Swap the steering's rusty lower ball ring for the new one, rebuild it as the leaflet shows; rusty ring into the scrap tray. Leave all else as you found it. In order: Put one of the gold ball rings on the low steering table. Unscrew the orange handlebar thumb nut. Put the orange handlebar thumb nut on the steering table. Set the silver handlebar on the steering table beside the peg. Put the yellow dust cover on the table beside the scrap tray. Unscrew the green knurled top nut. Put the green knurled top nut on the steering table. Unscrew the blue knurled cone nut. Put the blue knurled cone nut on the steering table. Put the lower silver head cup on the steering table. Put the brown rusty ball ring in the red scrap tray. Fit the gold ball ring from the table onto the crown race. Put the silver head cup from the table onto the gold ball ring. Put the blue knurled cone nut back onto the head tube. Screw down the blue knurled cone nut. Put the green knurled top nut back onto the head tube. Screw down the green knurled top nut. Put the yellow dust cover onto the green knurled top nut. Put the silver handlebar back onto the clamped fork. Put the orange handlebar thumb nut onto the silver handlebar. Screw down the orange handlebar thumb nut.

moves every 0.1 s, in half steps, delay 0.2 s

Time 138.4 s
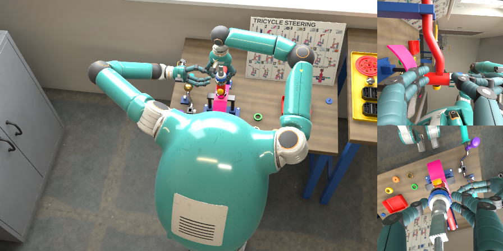C558 R509853526500600500414500551043t500469645i512529646m488529647e579798499 L496871541599500484500400500042t500530646i512471646m488471646e393824513

R500500500500618500500
R500500500500618500500e499480494
R500502500499618502500
R500498500502618501500
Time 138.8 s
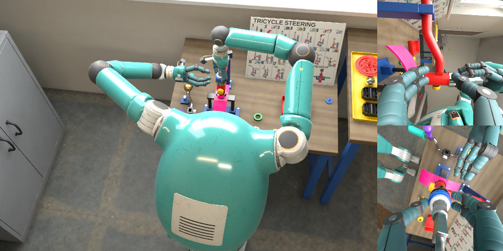C558 R510853526501600500486500599043t500469645i512529646m488529647e579795498 L496871541599500484500400500042t500530646i512471646m488471646e393823513

R500498500502618501500e499478494
R502500501500618500500t500504500i500496500m500496500
R499500502500618500500t500505500m500495500
R500502500500610500500t500505500i500495500m500495500e493482495
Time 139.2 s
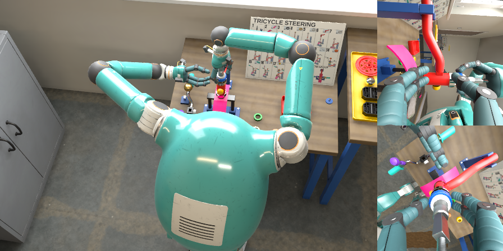C558 R510853526500600500569500572043t500469645i512529646m488529647e579791497 L496871541599500484500400500042t500530646i512471646m488471646e393823513

R500498500500568500500t500501500i500500501m500499500
R500498500500516500500t500508498i500495499m500494499
R502500501500454500500t500517494i500488496m500488496
R502500501500406500500t500522492i500484495m500484495
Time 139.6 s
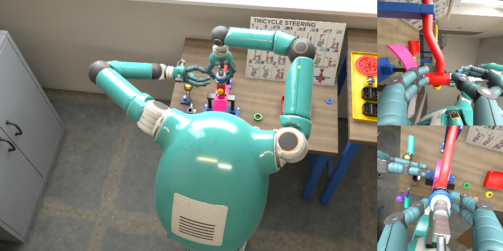C558 R509853526500600500600500507037t500472646i512526647m488526647e578787496 L496871541599500484500400500042t500530646i512471646m488471646e393824513

R502498501500386500500e505514503
R500498503500382500500t500522492i500484495m500484495
R500498503500382500500
R499498502500380500500
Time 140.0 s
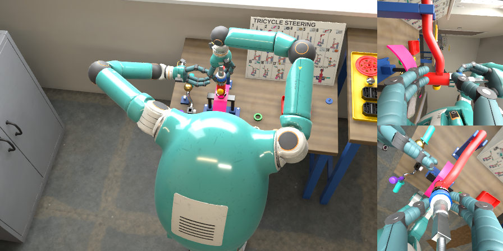C558 R510853526500600500580500560034t500474645i512525646m488524646e578790497 L496871541599500484500400500042t500530646i512471646m488471646e393823513

R499498502500380500500e503514502
R499498502500382500500
R499498502500382500500
R499498502500380500500e498512503
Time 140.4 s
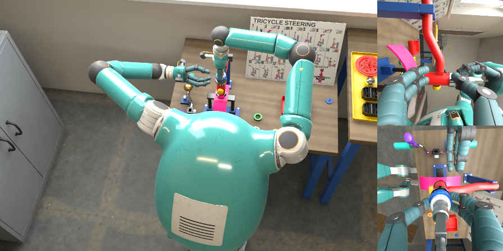C558 R510853526500600500503500600033t500474645i512524646m488524646e579794498 L496871541599500484500400500042t500530646i512471646m488471646e393824513

R499498502500380500500
R499498502500382500500
R497498500500382500500e498514503
R497498500500382500500
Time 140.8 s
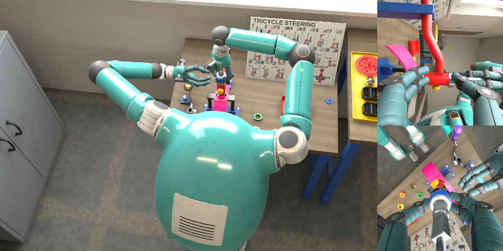C558 R510853526500600500423500564033t500474645i512524646m488524646e579797498 L496871541599500484500400500042t500530646i512471646m488471646e393823513

R497500500500382500500
R497498500500382500500e499508502
R498498499500380500500
R498498499501382498500
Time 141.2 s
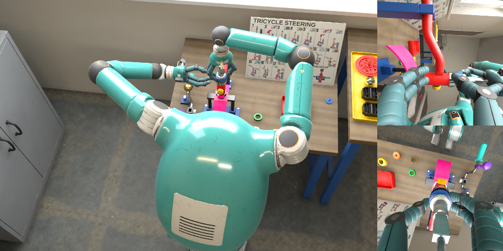C558 R510853526500600500402500481033t500474645i512524646m488523646e580801499 L496871541599500484500400500042t500530646i512471646m488471646e393823513

R498498499501382498500e496506502
R498500499498382499500
R500498500498380499500
R500498500500380500500t500517495i500488497m500489497e500504500
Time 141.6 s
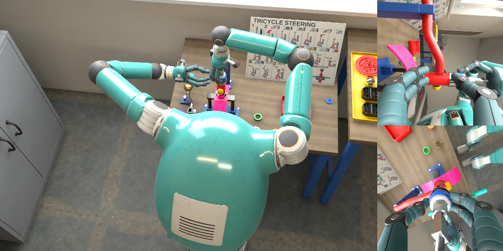C558 R510853526500600500454500411033t500474645i512524646m488524646e579803499 L496871541599500484500400500042t500530646i512471646m488471646e393824513

R500500500500382500500t500506499i500496499m500496499
R500500500500390500500t500499500i500501500m500501500
R500500500500432500500t500498500i500502500m500502500
R500500500500484500500t500497500i500503500m500503500
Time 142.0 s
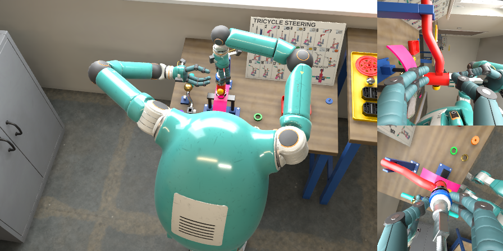C558 R510853526500600500541500409034t500473645i512525646m488524646e579804499 L496871541599500484500400500042t500530646i512471646m488471646e393823513

R500500500502546501500
R500500500502594501500e504488498
R500500500500614500500m500502500
R500498500500618500500
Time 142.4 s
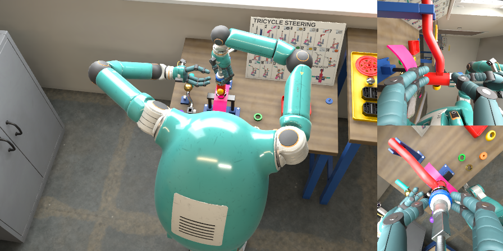C558 R509853526500600500554500416040t500470645i512528646m488527646e579805500 L496871541599500484500400500042t500530646i512471646m488471646e393824513

R500500500500618500500e501488498
R500500500500618500500i500501500
R500498500500618500500
R500498500500618500500e502486497
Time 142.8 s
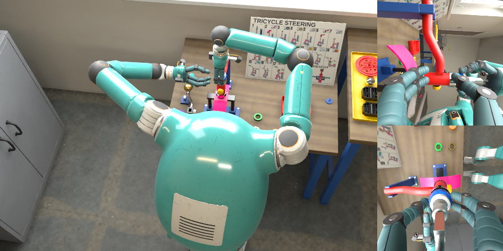C558 R509853526500600500470500405042t500470646i512529646m488529646e579803499 L496871541599500484500400500042t500530646i512471646m488471646e393824513

R500500500499618502500
R500500500499618502500
R500500500500618500500e502488497
R500498500500618500500
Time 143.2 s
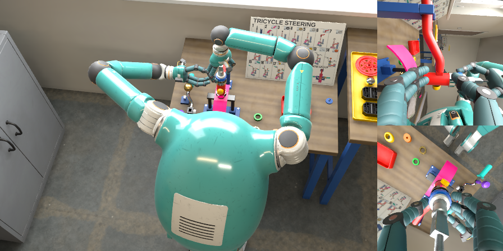C558 R509853526500600500407500464043t500469646i512529646m488529646e579800499 L496871541599500484500400500042t500530646i512471646m488471646e393824513

R500498500500618500500
R500500500500618500500e500484497
R500500500502618501500
R500500500502618501500t500504500i500496500m500496500
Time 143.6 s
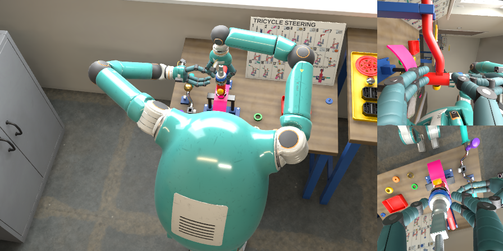C558 R510853526500600500414500551043t500469646i512529646m488529646e579798499 L496871541599500484500400500042t500530646i512471646m488471646e393824513

R500498500500618500500t500501500i500495500m500495500e499480494
R500498500500610500500
R500500500500568500500t500501500i500501500m500499500
R500502500500524500500t500510498i500495499m500495499
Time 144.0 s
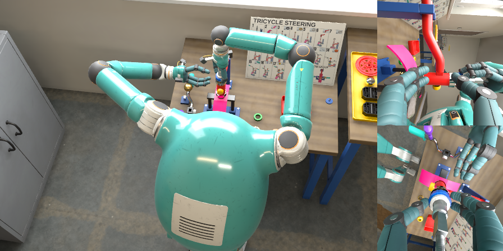C558 R510853526500600500486500599039t500471646i512527646m488527647e579794498 L496871541599500484500400500042t500530646i512471646m488471646e393824513

R500500500t500517495i500490497m500490497
Rt500514496i500491498m500491498
R499500502500492500500t500516495i500489497m500489497
R499500502500450500500t500518494i500488496m500487496
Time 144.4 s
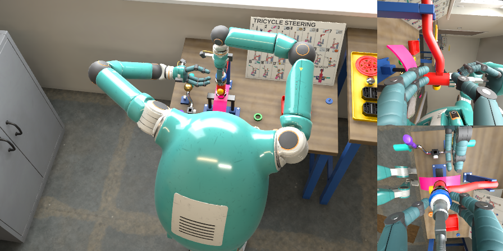C558 R510853526500600500517500599035t500472645i512525646m488524646e579793497 L496871541599500484500400500042t500530646i512471646m488471646e393824513

R499498502500404500500t500520493i500486496m500486496
R499498502500384500500t500521493e502512501
R499500502500382500500
R499498502500382500500
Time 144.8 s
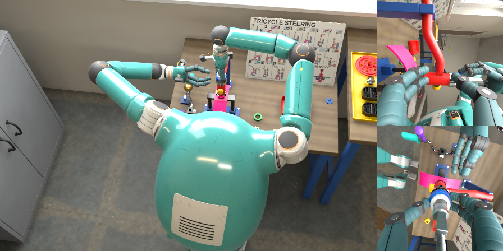C558 R510853526500600500480500598034t500473645i512524646m488524646e579795498 L496871541599500484500400500042t500530646i512471646m488471646e393824513

R499498502500380500500e500514503
R499500502500380500500
R497500500500382500500
R497498500498382499500e496508502
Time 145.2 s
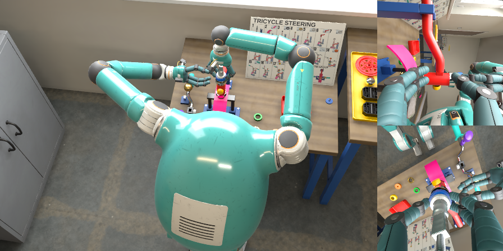C558 R510853526500600500411500546034t500473645i512524646m488523646e580798498 L496871541599500484500400500042t500530646i512471646m488471646e393824513

R499498502498380499500
R498500499500380500500
R498500499500382500500e499508502
R498498499501382498500
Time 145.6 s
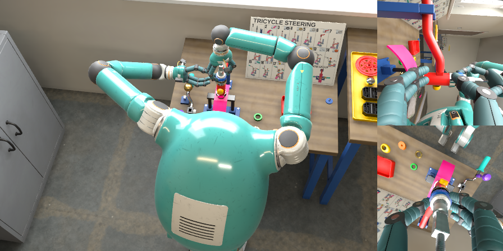C558 R510853526500600500409500459034t500473645i512524646m488523646e579801499 L496871541599500484500400500042t500530646i512471646m488471646e393824513

R498498499501382498500
R500498500500382500500e499508502
R500496500500382500500
R500496500500382500500
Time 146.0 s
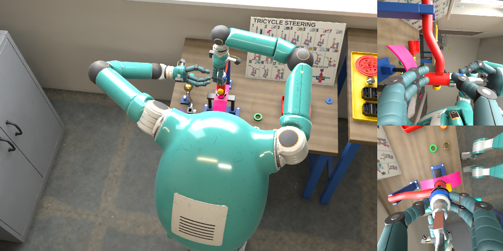C558 R510852526500600500475500403034t500473645i512524646m488524646e579803499 L496871541599500484500400500042t500530646i512471646m488471646e393824513

R500496500500390500500e500502500
R500500500500432500500
R500500500500476500500
hold
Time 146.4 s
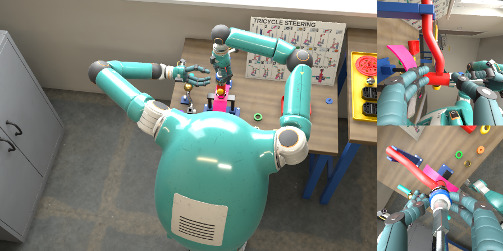C558 R510852526500600500558500419034t500473645i512524646m488524646e579805500 L496871541599500484500400500042t500530646i512471646m488471646e393823513

hold
R500476500t500522492i500484495m500484495
R500450500t500524491i500482494m500483494
R500436500m500482494
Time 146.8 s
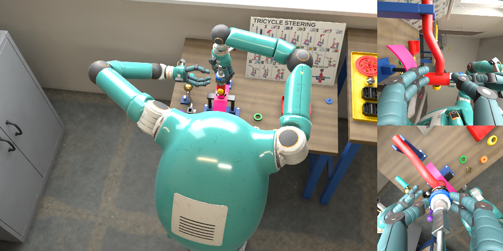C558 R510852526500600500567500426034t500473645i512524646m488524646e579804500 L496871541599500484500400500042t500530646i512471646m488471646e393824513

R500432500
R500430500
R500432500e492442487
R504436501500502500500e493438485
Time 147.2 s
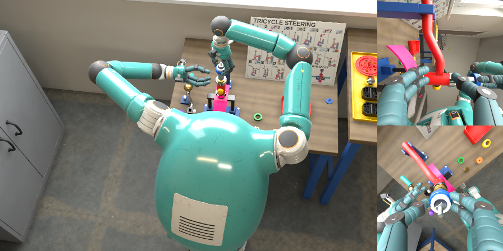C558 R510839526500600500567500426033t500474645i512524646m488524646e578798499 L496871541599500484500400500042t500530646i512471646m488471646e393824513

R510442502500508500500e501452484
R529460508500520500500
R548478512500532500500e533476484
R572494519500550500500e553474476
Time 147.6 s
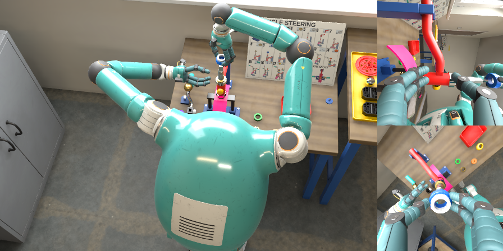C558 R511825527500600500565500424033t500474645i512524646m488524646e576786496 L496871541599500484500400500042t500530646i512471646m488471646e393824513

R590504521500566500500 L503500500
R588518520500572500500 L518502495
R581532520500574500500 L536502494
R569544519500574500500e549512483 L542502493
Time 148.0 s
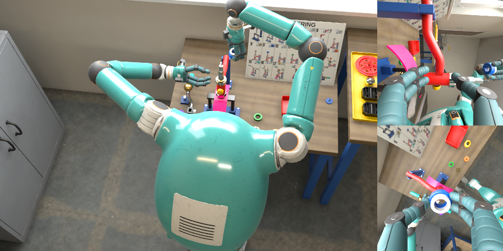C558 R525822530500600500533500406033t500474645i512524646m488524646e587782491 L496871541599500484500400500042t500530646i512471646m488471646e393824513

R560554515498574499500 L541502494
R552566512500574500500 L536502494
R548578512501572498500 L532502493
R540588509501566498500 L527500497
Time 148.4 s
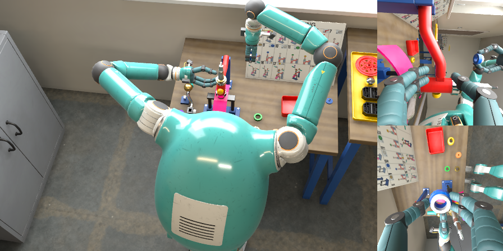C558 R541832534500600500477500403033t500474645i512524646m488524646e599786488 L505871539599500483500400500042t500530646i512471646m488471646e396827515

R530598506500560500500 L521500498t500495499i500504500m500504500
R517604504500552500500 L513500499t500487499i500512500m500512500
R510606502500544500500 L504500501503500500500t500487500
R506608502500540500500 L500500500t500488500i500512500m500512500
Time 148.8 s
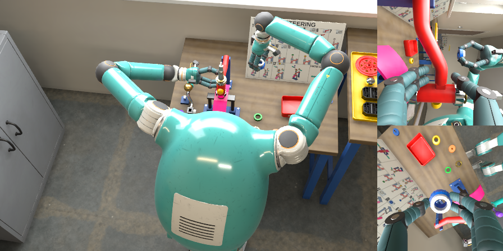C558 R550851537500600500432500427033t500474645i512524646m488524646e606795486 L511872538599500483500400500041t500529646i512471646m488471646e399829517

R506608502502538501500e504548505 L498502499497500500500t500499499i500500499m500500499
R506606502502538501500e502548504 L498502499497500500500t500488494i500507496m500506497
R507606500500538500500e499554504 Lt500477488i500515493m500514493
R506606502500538500500e494554505 Lt500473485i500519492m500518492
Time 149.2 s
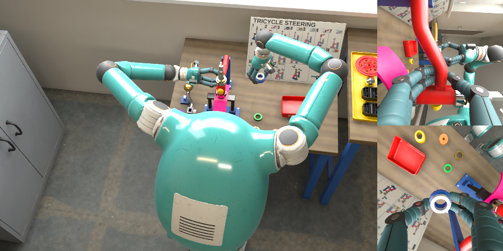C558 R552875537500600500412500452033t500474645i512524646m488524646e607806488 L511871538599500484500400500022t500521647i512481647m488482647e399829517

R506606502501538498500e492554504 Lt500474487
R506606502501538498500e488558504 Lt500473486i500521492m500519492
R506604502502536501500e490560500
R506584502502526501500e487548501
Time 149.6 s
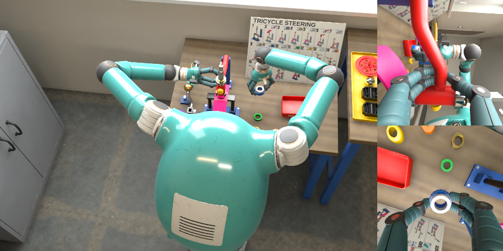C558 R553899538500600500402500480033t500474645i512524646m488524646e606818489 L511871538599500483500400500019t500518644i512482645m488483645e399829517

R504564498500516500500
R500542500
R500530500
R500514500
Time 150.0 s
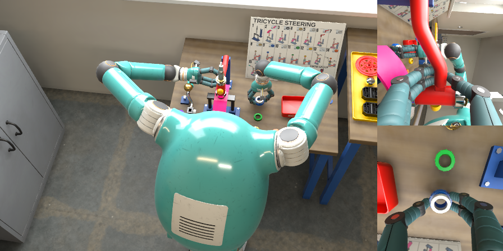C558 R554918538500600500400500501033t500474645i512524646m488524646e603829489 L511871538599500483500400500019t500518644i512482645m488483645e399829517

hold
hold
R500502500500502500500t500512496i500491497m500491497 L497490500
Rt500499500i500499500m500499500 L497476500
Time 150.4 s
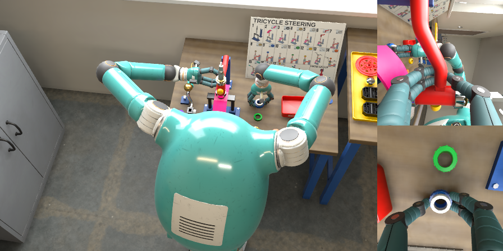C558 R554922538500600500400500501033t500474645i512524646m488524646e602832489 L511871538599500483500400500019t500518644i512482645m488483645e399829517

Rt500499500i500501500m500501500 L500462500
Rt500498500i500503500m500503500 L500452500e491464499
Rt500497500i500504500m500504500 L499438502
R500496500 L500426500
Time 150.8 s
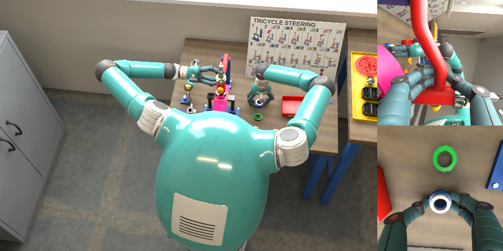C558 R554922538500600500400500502037t500471645i512525646m488525646e603832489 L511868538599501484501400500019t500518644i512481646m488483645e398827517

R500474500 L500422500
R498446499t500496500i500505500m500506500 L498422499
R493430493503500500500t500494500i500507500m500508500 L498422499
R488424482506502499500e521448495 L500424500
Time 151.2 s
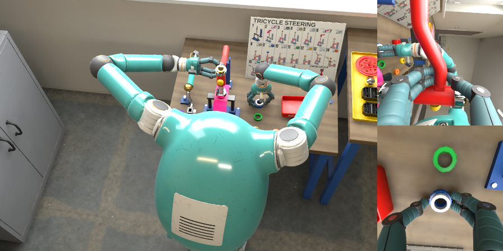C558 R554920538500600500400500502042t500469645i512529646m488528646e603831489 L511853538599500484500400500019t500518644i512481646m488482645e395818515

R475428466511504498500e524446490 L500422500
R465434449516506499500e520454489 L500424500
R458438439518506498500i500501501 L500424500t500475488i500522491m500521492
R454438434520506499500 L501426498
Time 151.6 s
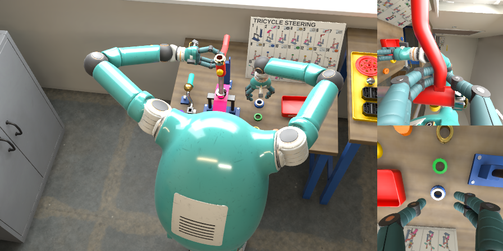C558 R552904534501600505400501504054t500463645i512535646m488535646e608820488 L511836538599500484500400500019t500517644i512481646m488482645e393809512

R452438430520508499500 L497434500
R452436430520508499500 L492444501
R450438431520508499500 L473464503
R451442434518508498500e458466525 L454482507
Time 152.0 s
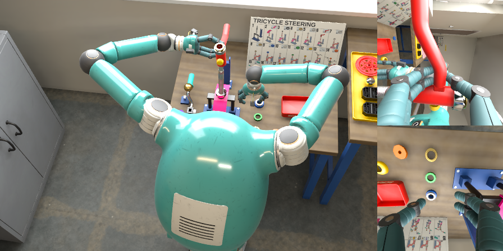C558 R542890519503598521400501509056t500463645i512536647m488535646e610812486 L511820538599500484500400500019t500517644i512481646m488482646e391803509

R449452450517508497500 L433492512
R447464471514506498500 L419498514
R443478494510504500500 L414498515
R440494516506502499500 L416498515
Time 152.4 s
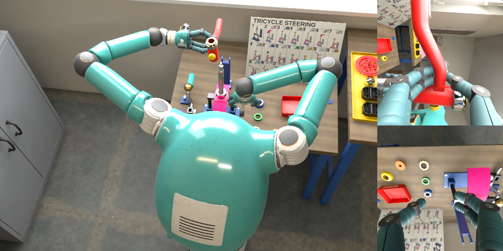C558 R531877506505594535401500515056t500463645i512536647m488535646e601806491 L501815539599500484500400500019t500517644i512481646m488482646e387799503

R434508539503502500500 L429500511
R431518554 L443500509
R440518551 L469500505
R456514538e462506510 L490500503
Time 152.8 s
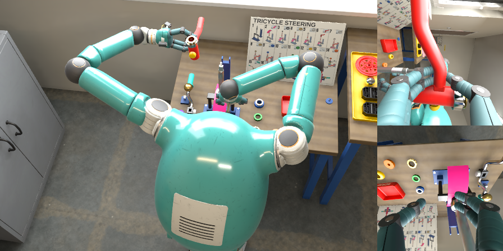C558 R518875509507591540401500517056t500463645i512536647m488535646e586806498 L483815542599500484500400500019t500517644i512481646m488482646e382796494

R478508521
hold
hold
hold
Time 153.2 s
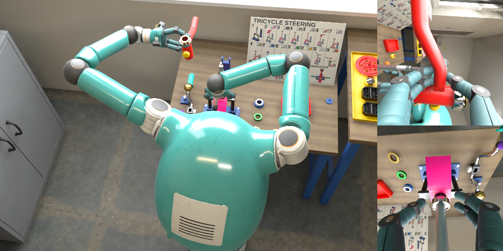C558 R508878518507592540401500517056t500463645i512536647m488536646e577808500 L479815543599500484500400500019t500517644i512481646m488482646e381795492

hold
hold
hold
R503512517
R509522533
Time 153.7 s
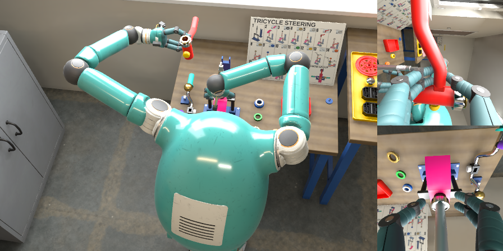C558 R508878518507591540401500517056t500463645i512536647m488536646e577808500 L479815543599500484500400500019t500517644i512481646m488482646e381795492

R509520536
R507510532t500504501i500496500m500496501 Lt500476489i500523490m500522491
R503504519t500511501i500489500m500489501
Rt500503499i500497499m500498500
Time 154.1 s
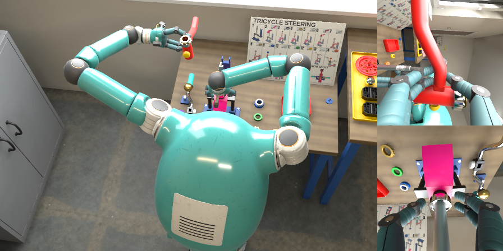C558 R509882524507592540401500517055t500463645i512536647m488535646e578810500 L479815543599500484500400500019t500517644i512481646m488482646e381795492

Rt500503500i500497500m500498500
Rt500503500i500499500m500498500
Rt500508499i500495499m500494499
Rt500511497i500492498m500492498
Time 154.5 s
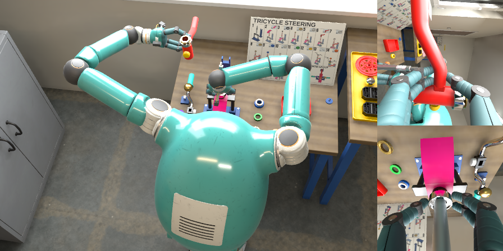C558 R510882526507591540401500517044t500469646i512530647m488530647e579811500 L479815543599500484500400500019t500517644i512481646m488482646e381795492

Rt500512497i500491498m500491498
hold
Rm500491498
hold
Rt500512497
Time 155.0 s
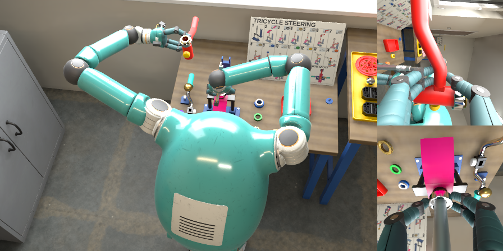C558 R510882526507591540401500517039t500471646i512528646m488528646e579811500 L479815543599500484500400500019t500517644i512481646m488482646e381795492

hold
R500498500
R500484500
R500466500
R500444500
R500426500
R500416500e503446492
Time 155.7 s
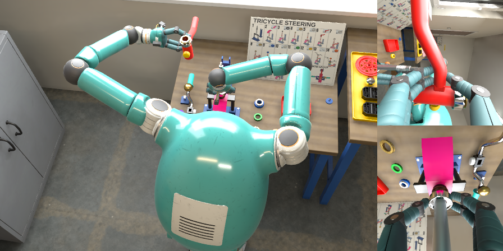C558 R510878526507591540401500517039t500471645i512528646m488528646e579809500 L479815543599500484500400500019t500517644i512481646m488482646e381795492

R499412502e502440490
R499414502494498501500
R499422502484494501500
R499440504467488502500
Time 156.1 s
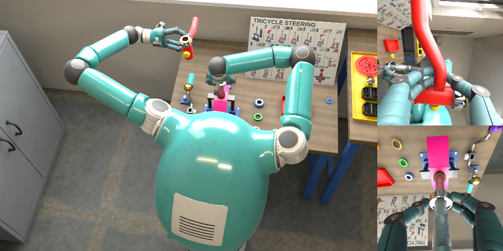C558 R510861526507591540401500517039t500471645i512528646m488528646e580798498 L479815543599500484500400500019t500517644i512481646m488482646e381795492

R500452507456484503500
R500456507455484505500
R498452506461486504500
R497442505476492503500
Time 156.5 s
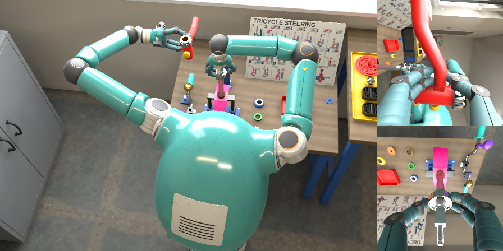C558 R510847526503598519400501509039t500471646i512527646m488528646e581793497 L479815543599500484500400500019t500517644i512481646m488482646e381795493

R497434500
R500432500
R504436501
R516450509e500472490
